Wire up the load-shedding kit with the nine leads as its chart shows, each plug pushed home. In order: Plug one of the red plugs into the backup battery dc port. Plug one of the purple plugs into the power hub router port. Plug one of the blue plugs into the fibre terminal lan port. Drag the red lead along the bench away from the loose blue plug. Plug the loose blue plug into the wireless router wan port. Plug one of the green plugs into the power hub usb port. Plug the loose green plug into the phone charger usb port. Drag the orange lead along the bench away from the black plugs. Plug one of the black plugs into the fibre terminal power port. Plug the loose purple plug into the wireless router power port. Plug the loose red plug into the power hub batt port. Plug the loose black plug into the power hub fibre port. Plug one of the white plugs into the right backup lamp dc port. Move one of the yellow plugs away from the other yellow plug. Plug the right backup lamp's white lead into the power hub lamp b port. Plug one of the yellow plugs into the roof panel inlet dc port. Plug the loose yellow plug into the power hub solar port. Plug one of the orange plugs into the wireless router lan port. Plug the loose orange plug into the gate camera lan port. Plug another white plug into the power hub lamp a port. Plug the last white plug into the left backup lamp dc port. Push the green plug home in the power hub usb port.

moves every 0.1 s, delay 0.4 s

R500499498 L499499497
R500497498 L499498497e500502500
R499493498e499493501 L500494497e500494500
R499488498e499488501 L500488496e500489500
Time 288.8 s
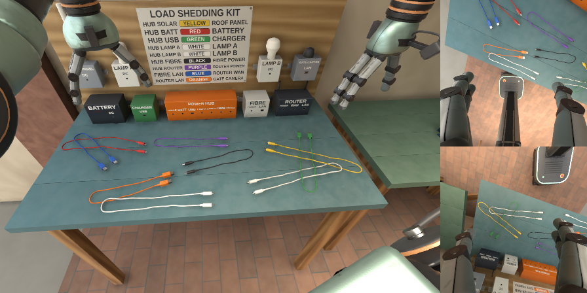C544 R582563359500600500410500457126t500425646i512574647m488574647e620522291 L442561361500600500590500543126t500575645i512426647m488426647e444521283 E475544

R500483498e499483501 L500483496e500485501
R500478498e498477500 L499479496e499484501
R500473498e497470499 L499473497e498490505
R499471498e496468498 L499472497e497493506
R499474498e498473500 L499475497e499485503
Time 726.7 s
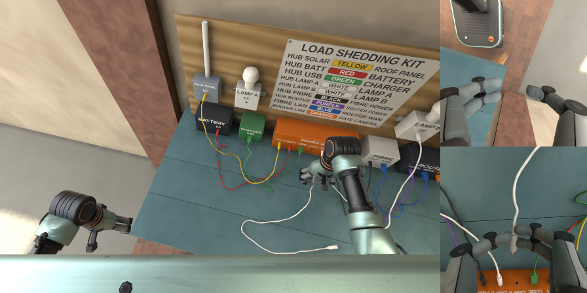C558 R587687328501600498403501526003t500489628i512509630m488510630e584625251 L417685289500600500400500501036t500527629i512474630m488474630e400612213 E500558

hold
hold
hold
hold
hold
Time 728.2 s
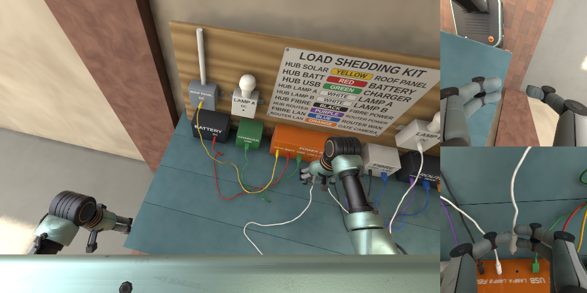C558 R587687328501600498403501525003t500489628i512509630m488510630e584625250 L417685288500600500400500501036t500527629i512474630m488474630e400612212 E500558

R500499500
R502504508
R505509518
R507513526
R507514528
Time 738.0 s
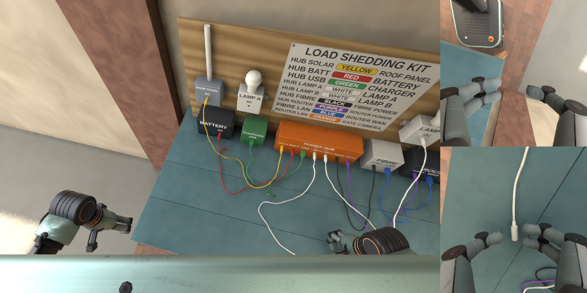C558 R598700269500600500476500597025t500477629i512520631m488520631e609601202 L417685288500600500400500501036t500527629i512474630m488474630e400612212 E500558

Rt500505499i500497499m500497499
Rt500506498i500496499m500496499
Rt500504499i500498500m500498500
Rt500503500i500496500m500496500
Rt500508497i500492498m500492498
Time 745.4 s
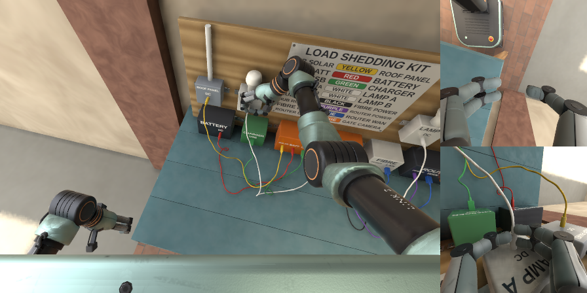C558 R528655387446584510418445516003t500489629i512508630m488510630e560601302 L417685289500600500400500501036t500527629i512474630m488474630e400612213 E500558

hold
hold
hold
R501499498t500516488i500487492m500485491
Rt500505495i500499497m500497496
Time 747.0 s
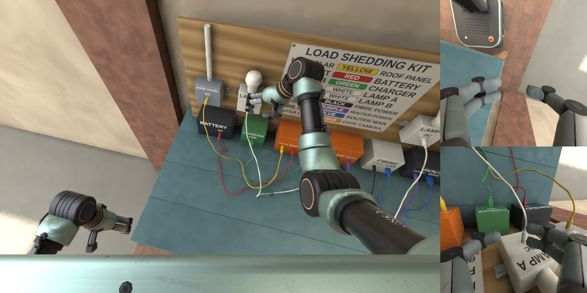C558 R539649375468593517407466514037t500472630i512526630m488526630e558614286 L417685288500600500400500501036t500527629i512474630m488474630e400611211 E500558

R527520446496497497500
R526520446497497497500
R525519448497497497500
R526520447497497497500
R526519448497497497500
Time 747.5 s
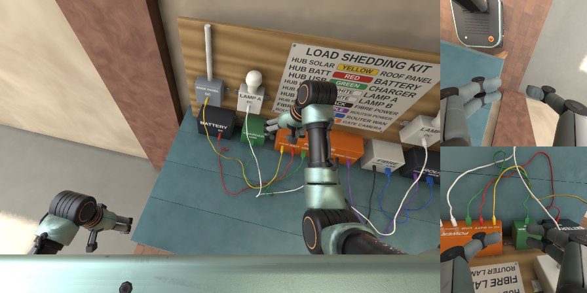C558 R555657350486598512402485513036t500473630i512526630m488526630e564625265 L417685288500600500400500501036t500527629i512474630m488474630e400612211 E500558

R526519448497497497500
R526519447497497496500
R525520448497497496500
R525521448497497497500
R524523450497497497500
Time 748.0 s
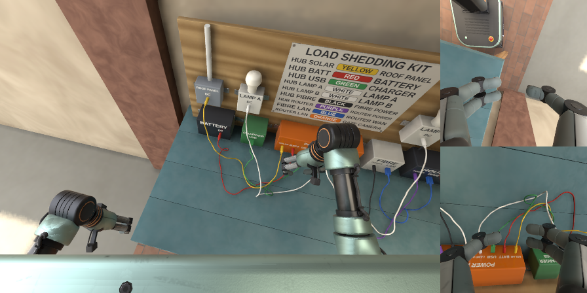C558 R569667322492599507401491508036t500473630i512526630m488526630e580627239 L417685288500600500400500501036t500527629i512474630m488474630e400612212 E500558

R523524453498497497500
R519521461498498498500
R514516471
R507509486499499499500
hold
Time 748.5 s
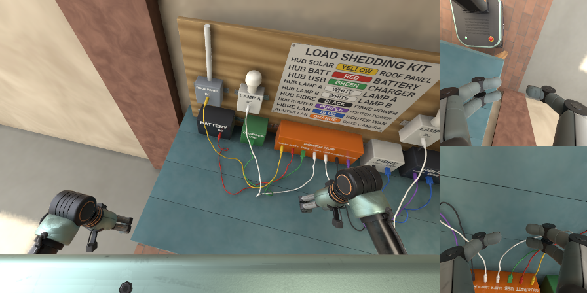C558 R581679296498600501400498503036t500473630i512526630m488526630e598616215 L417685288500600500400500501036t500527629i512474630m488474630e400612212 E500558

hold
R500499500
hold
hold
B498499497
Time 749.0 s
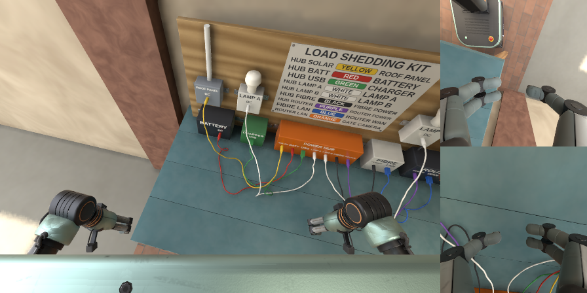C558 R586685286500600500400500501036t500473630i512526630m488526630e602611210 L417685288500600500400500501036t500527629i512474630m488474630e400612212 E500558

B492494486
B483488471
B475482456
B467478444
B462474436
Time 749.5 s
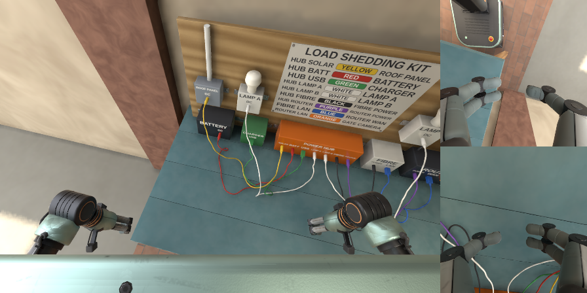C558 R587684286500600499400500501036t500473630i512526630m488526630e603611208 L417685288500600500400500501036t500527629i512474630m488474630e400612212 E500558

B457472428
B457472426
B457472427
B459473430
B464476438
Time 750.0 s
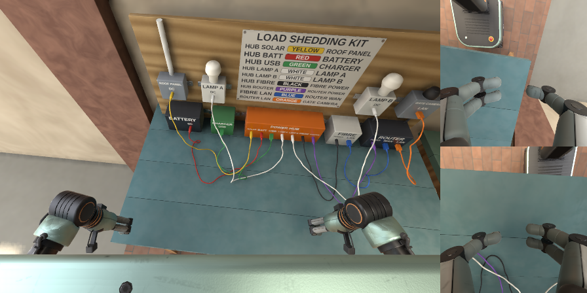C558 R586685285500600499400500501036t500473630i512526630m488526630e604611204 L417685288500600500400500501036t500527629i512474630m488474630e401611212 E500558

B471481450
B478485462
B488491478
hold
hold
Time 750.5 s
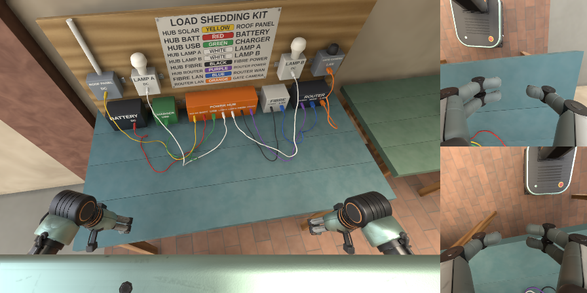C558 R586685286500600500400500501036t500473630i512526630m488526630e602611208 L416684289500600500400500501036t500527629i512474630m488474630e400612213 E500558

hold
hold
hold
hold
hold
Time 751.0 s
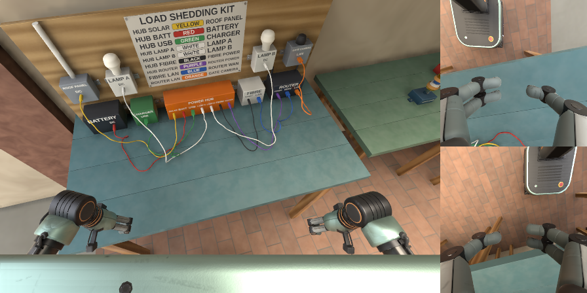C558 R586684286500600500400500501036t500473630i512526630m488526630e602611210 L417685288500600500400500501036t500527629i512474630m488474630e400612212 E500558

hold
hold
R496494511501499500500 L502492511502499500500
R492488523503498500500 L506484523504498500500
R488483536505497500500 L510476535507496500500
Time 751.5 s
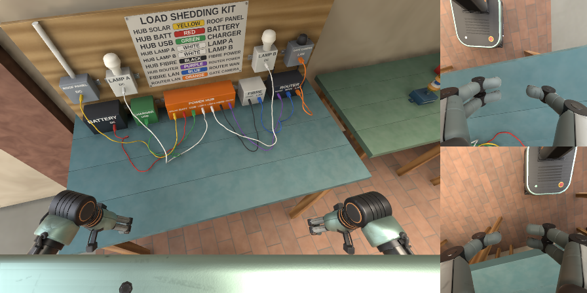C558 R586685286500600500400500501036t500473630i512526630m488526630e602611210 L416685288500600500400500501036t500527629i512474630m488474630e399612212 E500558

R486480544506497500500 L513471543508495500500
R484477549506497500500 L513468547509495501500
R483476550507497500500 L514467548509495501500
R483476550507496500500 L514466548509495501500
R484477548506496501500 L513467547509495501500
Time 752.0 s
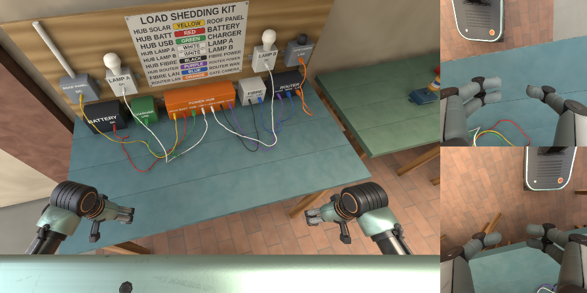C558 R583679297500600505400500498036t500473630i512526630m488526630e596618218 L420677299500600507400500496036t500527629i512474630m488474630e403617219 E500558

R484476548507497501500 L513467547510495501500
R485477548507497500500 L514468546510495502500
R484476548507496500500 L514467546509495502500
R484476547507496501500 L513467545509495502500
R484476547507497501500 L510469546509496502500
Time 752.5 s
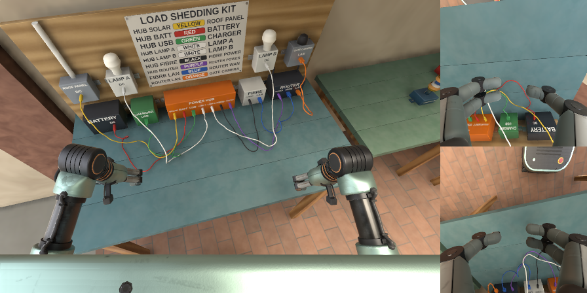C558 R574667324498599516400500491036t500473630i512526630m488526630e581627239 L427660325497597523401500487036t500527629i512474630m488474630e419626238 E500558

R484477548507497501500 L507471545508496502500
R484476548507496501500 L503474545507497502500
R484476548507496501500 L499476544507498501500
R484476547507497501500 L495479543506499501500
R484476547507497501500 L492481542505499501500
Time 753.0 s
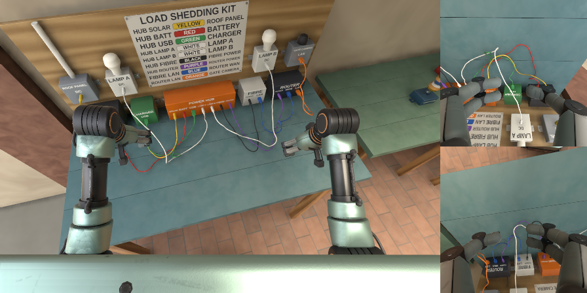C558 R566655350496596527401500485036t500473630i512526630m488526630e568626261 L433644350492592538402500479036t500527629i512474630m488474630e436627260 E500558

R485477547507497501500 L491483541505500501500
R486479545506498502500 L490484539505500501500
R487480543506498502500 L491486534504500501500
R488481541505499501500 L493488526503500501500
R489482540505499501500 L496493514
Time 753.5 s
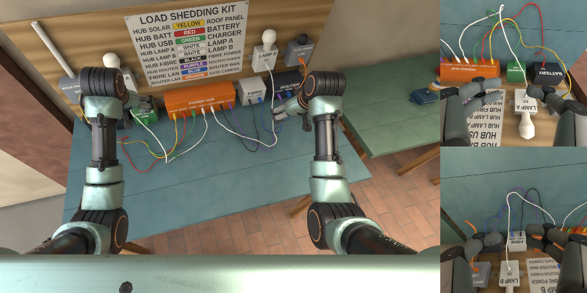C558 R558643376492592538402500479036t500473630i512526630m488526630e561617281 L431633373489588546403500476036t500527629i512474630m488474630e437619278 E500558

R489483539505500501500
R490484538505500501500
R490484537504500501500
R492486531503500501500
R494489526503500501500
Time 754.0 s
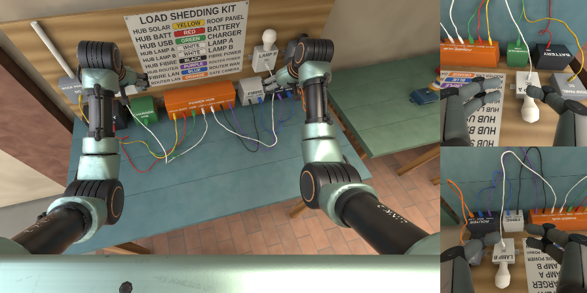C558 R551634399489588545403500476036t500473630i512526630m488526630e558604297 L428628387488586550403500476036t500527629i512474630m488474630e435613286 E500558

R497494514
hold
L501498498
hold
hold
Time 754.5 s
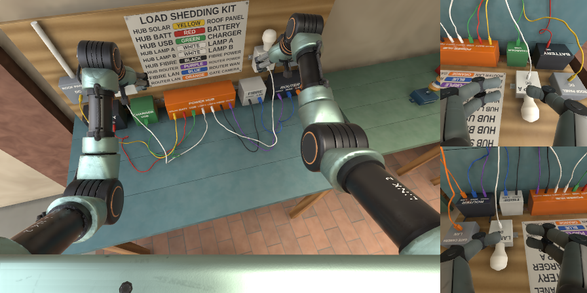C558 R547628416487586550403500476036t500473630i512526630m488526630e557589308 L428628387488585550403500476036t500527629i512474630m488474630e435614286 E500558

hold
hold
L510507503500504500500
L521515507499507500500
L531523510498510500500
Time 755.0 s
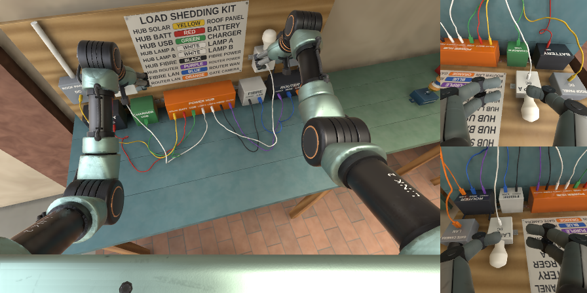C558 R547627417487585550403500476036t500473630i512526630m488526630e557589308 L428627387488585550403500476036t500527629i512474630m488474630e435614286 E500558

L536527512498512499500
L536531513498513499500
L534534515497513500500
L528537515498511500500
L523540515498509500500
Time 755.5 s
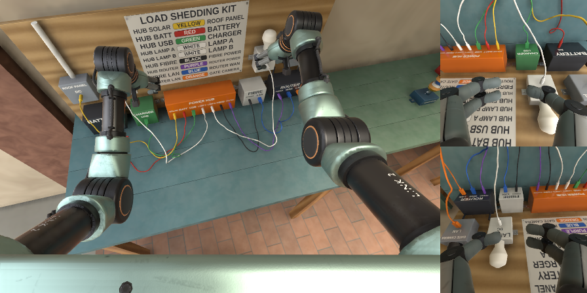C558 R547627417487585550403500476036t500473630i512526630m488526630e557589308 L439637392495587549401500489036t500527629i512474630m488474630e442613287 E500558

L517540514498508500500
L515539515498507500500
L512535513498506500500
L510528510499505500500
L506518505
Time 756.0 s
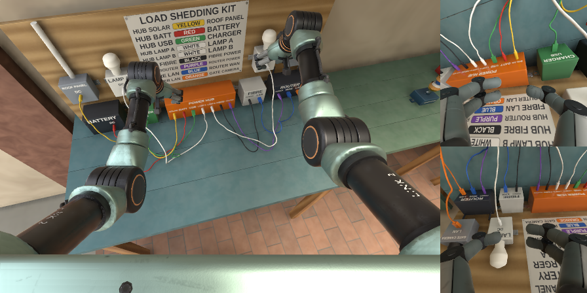C558 R547627417487585551403500476036t500473630i512526630m488526630e557589308 L454657400504589545400500509036t500527629i512474630m488474630e448608293 E500558

L502506501500501500500
hold
hold
hold
hold
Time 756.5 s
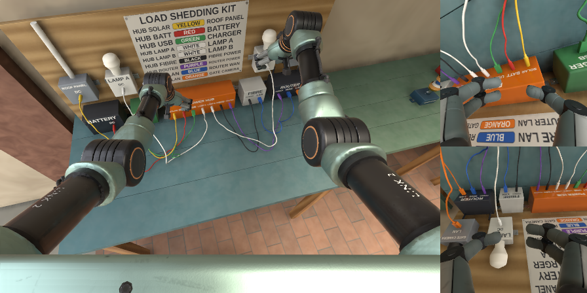C558 R547628416487585550403500476036t500473630i512526630m488526630e557589307 L459670405506590543401500516036t500527629i512474630m488474630e449598302 E500558

hold
hold
L499498497
L499497495
hold
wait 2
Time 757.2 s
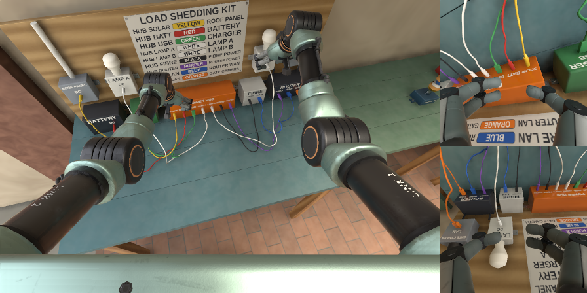C558 R547628416487585550403500476036t500473630i512526630m488526630e557589307 L458670405507590543401500516036t500527629i512474630m488474630e448598302 E500558

hold
R504504486499501499500 L498500486498498500500
R508510472497501499500 L496503473495495500500
R512516458496502499500 L494507458491492501500
R515518451495503499500 L492508449489490501500
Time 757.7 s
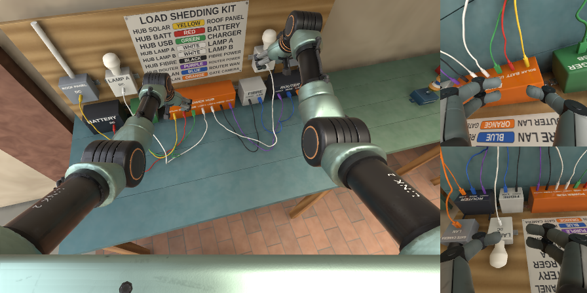C558 R547628416487585550403500476036t500473630i512526630m488526630e557589307 L458670405506590543401500516036t500527629i512474630m488474630e448599301 E500558

R516521448494503499500 L491510444488489501500
R515521448493503499500 L491511444487489500500
R515523448493503498500 L491512444487489499500
R516523449493503498500 L490513444487489499500
R516522449493503499500 L490512445487489499500
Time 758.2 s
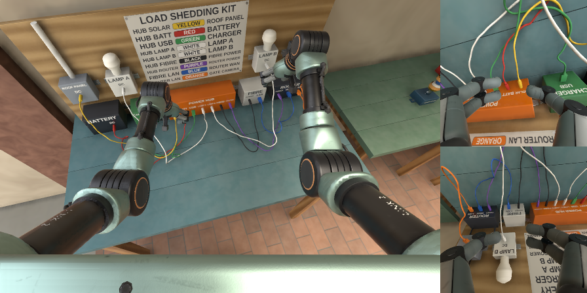C558 R553636396491589545402500480036t500473630i512526630m488526630e558607294 L454674384500596529400500501036t500527629i512474630m488474630e449613287 E500558

R515521448494503499500 L491510448487490498500
R515522448494502499500 L493508458490492498500
R516523447493503499500 L494506469493494499500
R516522449493503499500 L497503484496497499500
R516522448493503499500
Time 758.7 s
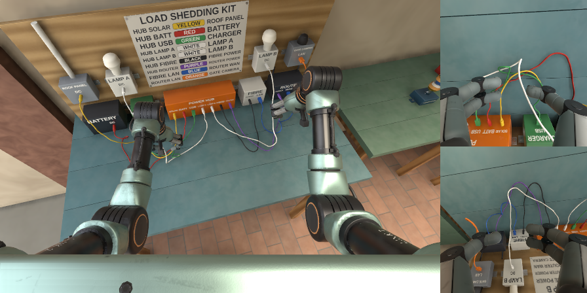C558 R561648370495594535401500485036t500473630i512526630m488526630e563621274 L449680355499600507402500482036t500527629i512474630m488474630e448623271 E500558

R516522449493503500500
R516522448493503500500
R516522448494502499500
R516522448494502499500
R516522448493503500500
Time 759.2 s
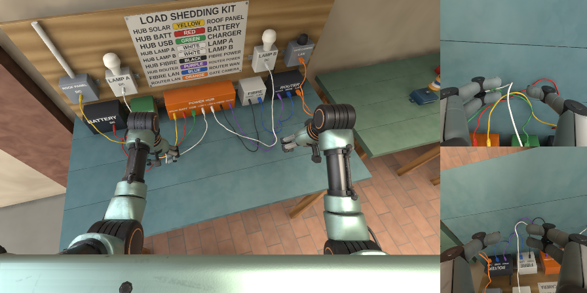C558 R569660342498597524400500491036t500473630i512526630m488526630e573627253 L448682347500600500403500476036t500527629i512474630m488474630e446624267 E500558

R515521449493503500500
R515521450494503500500
R515522449494503500500
R516522448493503500500
R515521450494503500500
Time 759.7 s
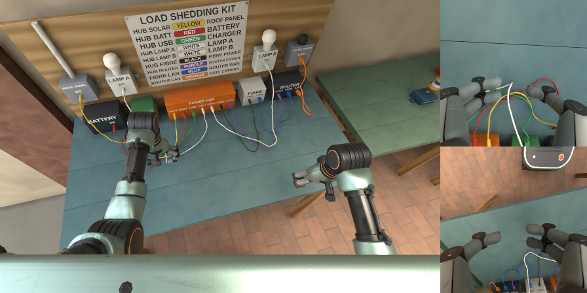C558 R577672315500599512400500495036t500473630i512526630m488526630e586625230 L448682347500600500403500477036t500527629i512474630m488474630e446624268 E500558

R512516460495502500500
R508511471496501500500
R504506484
R501502494
hold
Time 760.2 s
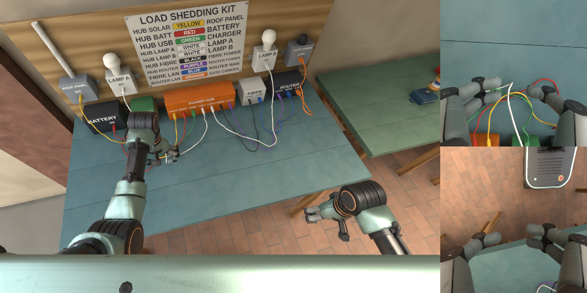C558 R585683290500600502400500500036t500473630i512526630m488526630e600614212 L448682348500600500403500477036t500527629i512474630m488474630e446624268 E500558

hold
hold
hold
hold
L499500500
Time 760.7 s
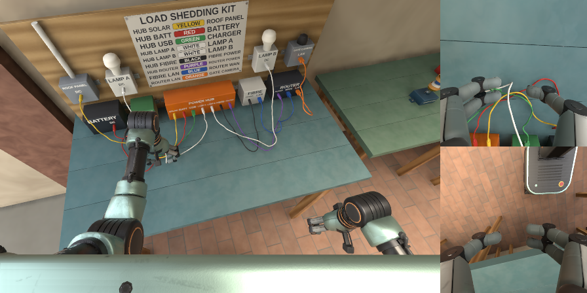C558 R586685286500600500400500501036t500473630i512526630m488526630e602612210 L448682348500600500403500477036t500527629i512474630m488474630e446624268 E500558

hold
R499499499
hold
R499499499
B503498500
B511494500
L500500500 B523487500
B535480500
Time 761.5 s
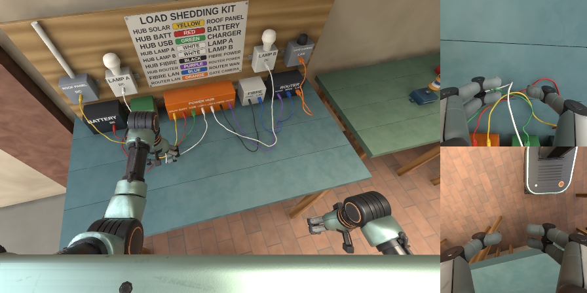C558 R586685286500600500400500501036t500473630i512526630m488526630e602612210 L448682348500600500403500477036t500527629i512474630m488474630e446624268 E500558

B544474500
B552470500
B555468500
B554468499
B552469499
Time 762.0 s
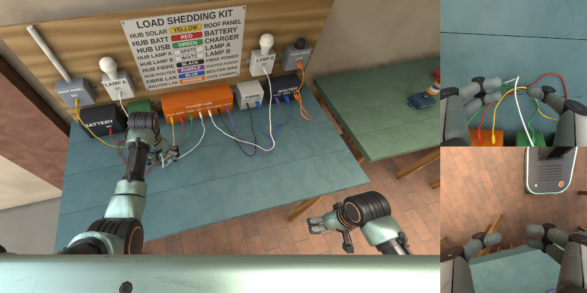C558 R587684287500600501400500501036t500473630i512526630m488526630e604612215 L448682349501600500403501477036t500527629i512474630m488474630e449624273 E500558

B546473500
B537479500
B527484500
B515491500
hold
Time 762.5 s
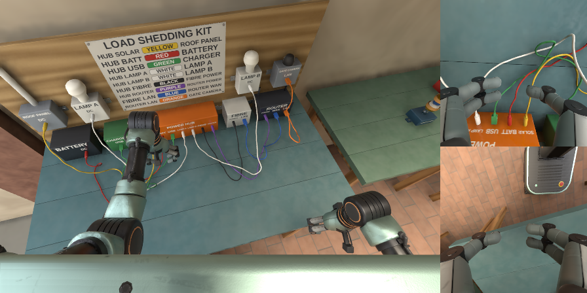C558 R586685286500600500400500501036t500473630i512526630m488526630e602612211 L447682347500600500403500477036t500527629i512474630m488474630e446624269 E500558

hold
hold
hold
hold
hold
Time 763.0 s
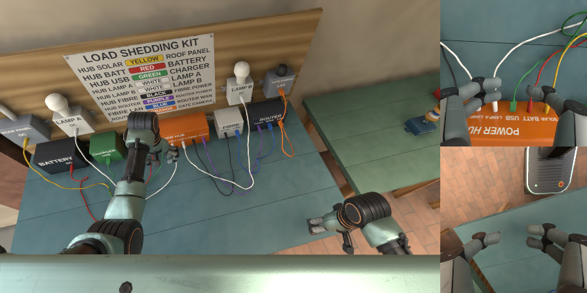C558 R585685285500600500400500501036t500473630i512526630m488526630e601611208 L447682347500600500403500477036t500527629i512474630m488474630e445624266 E500558

hold
hold
hold
hold
L496501509
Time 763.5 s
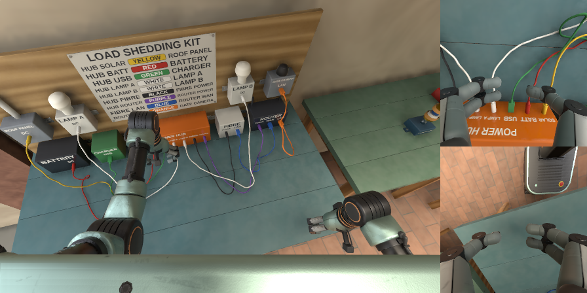C558 R586685286500600500400500500036t500473630i512526630m488526630e601612209 L448683348500600500403500477036t500527629i512474630m488474630e445624268 E500558

L493504519
L491505527
L490505528
L490504525
L492503519
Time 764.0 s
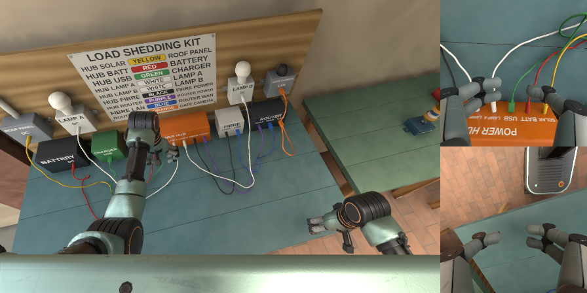C558 R586685287500600500400500500036t500473630i512526630m488526630e601612210 L447683351500600500403500477036t500527629i512474630m488474630e444622273 E500558

L496501510
hold
hold
hold
L499499499
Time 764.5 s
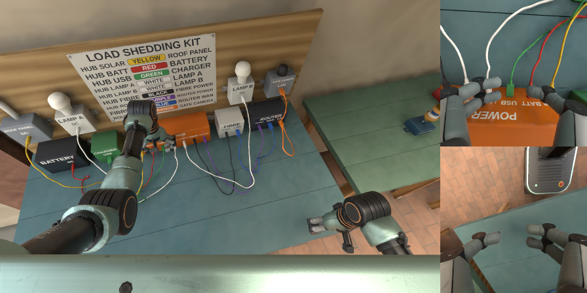C558 R586685286500600500400500501036t500473630i512526630m488526630e602612209 L443686363500600499403500477036t500527629i512474630m488474630e442616284 E500558

hold
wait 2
L500499499t500500501m500500501
Lt500505506i500494506m500495506
Lt500517514i500480515m500480515
Lt500536516i500464516m500464516
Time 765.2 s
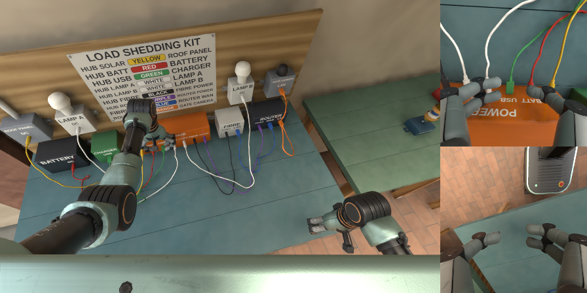C558 R586685286500600500400500501036t500473630i512526630m488526630e602612209 L442686363500600500403500477037t500527629i512474630m488474631e442616284 E500558

Lt500535510i500461508m500461508
Lt500529501
Li500488499m500488499
hold
hold
Lt500495500i500505500m500504500
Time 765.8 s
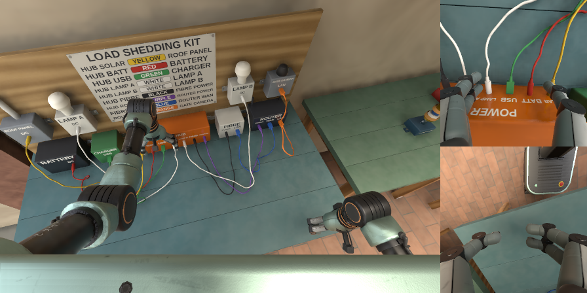C558 R586685286500600500400500501036t500473630i512526630m488526630e602612209 L443686363500600500403500477121t500568647i512430647m488430647e442616284 E500558

Lt500487500i500512500m500512500
Lt500487500i500511499
Lt500491500i500511499m500510499
Lt500494500i500511500m500510500
Lt500495500i500513500m500511500
Lt500495500i500513500m500512500
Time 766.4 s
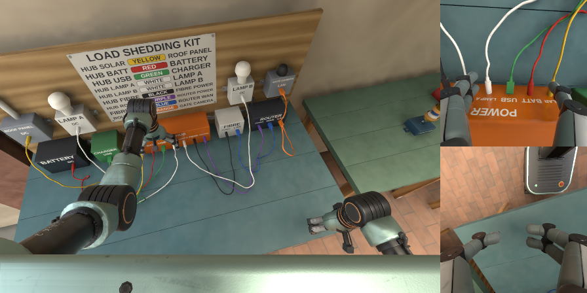C558 R586685286500600500400500501036t500473630i512526630m488526630e602612209 L443686363500600500403500477110t500563646i512437647m488436647e442616284 E500558

Lt500494500i500512500m500511500
Lt500493500i500512500m500511500
Lt500492500i500512500m500512500
Lt500491500i500512500m500512500
Lt500491500i500512500m500512500
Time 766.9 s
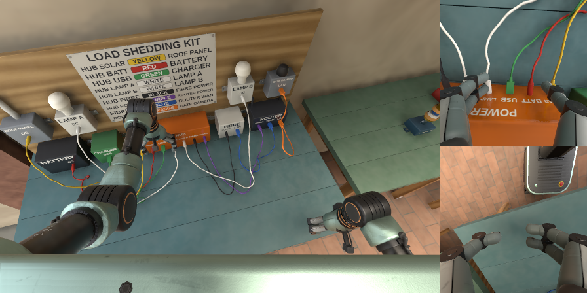C558 R586685286500600500400500501036t500473630i512526630m488526630e602612209 L443686363500600500403500477084t500554646i512455646m488453647e442616284 E500558

Lt500491500i500512500m500512500
Lt500489500i500506500m500512500
Lt500488500i500505500m500506500
Lt500488500i500504500m500505500
Lt500488500i500503500
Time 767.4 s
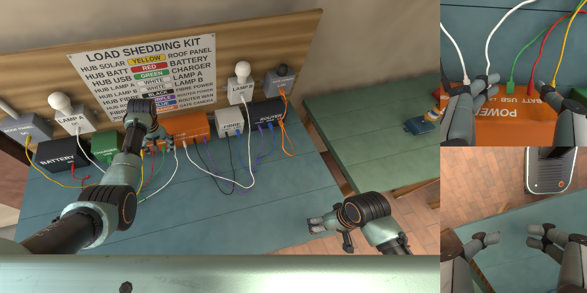C558 R586685286500600500400500501036t500473630i512526630m488526630e602612209 L443686363500600500403500477053t500541646i512473647m488470647e442616284 E500558

Lt500492498i500507498m500509498
Lt500497500i500501500m500501500
Lt500498500m500499500
hold
hold
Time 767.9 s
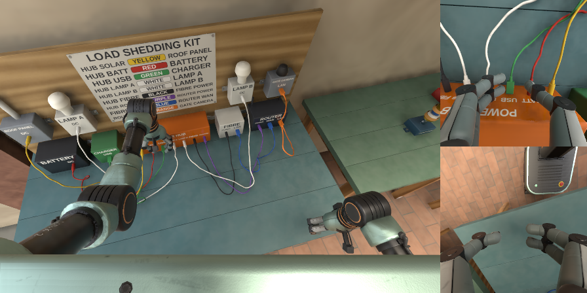C558 R586685286500600500400500501036t500473630i512526630m488526630e602612209 L443686363500600500403500477027t500524645i512480646m488480647e442616284 E500558

L500502504500502500500i500499500
L501506509500504500500
L501509508
L500510504
L500510500501501500500
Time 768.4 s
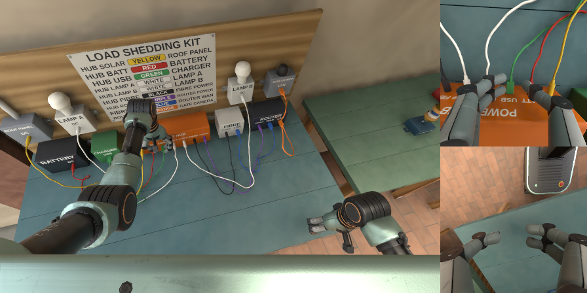C558 R586685286500600500400500501036t500473630i512526630m488526630e602612210 L443686364500600500403500477026t500522645i512480646m488479647e442615285 E500558

L500509499
L500507498
hold
L499499499
hold
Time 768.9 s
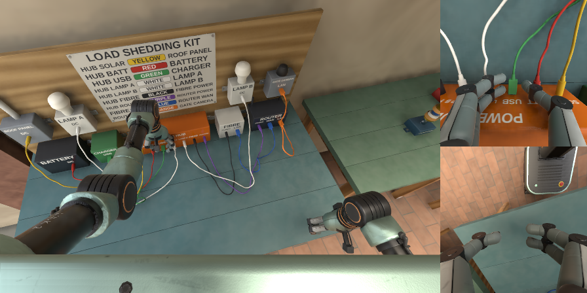C558 R586685286500600500400500501036t500473630i512526630m488526630e602612209 L443692366500600500402500481026t500522645i512479646m488479647e442612289 E500558

hold
Lt500496500i500504500m500504500
Lt500495500m500505500
Lt500495500i500505500m500505500
Lt500495500i500505500m500505500
Lt500495500i500505500m500505500
Lt500495500i500505500m500500499
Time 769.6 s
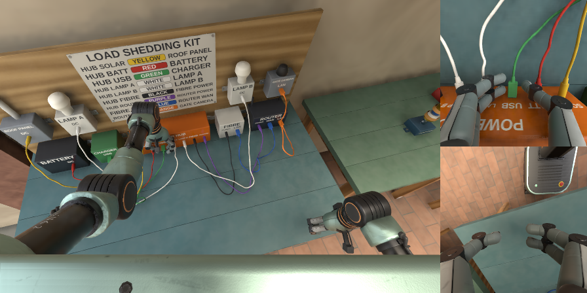C558 R586685286500600500400500501036t500473630i512526630m488526630e602612209 L443692366500600500402500481022t500520645i512481646m488481647e442612289 E500558

Lt500501500i500505500m500499499
Li500505500
Lt500499500i500501500
Lt500488496i500507497m500508498
Lt500482492i500512494m500513495
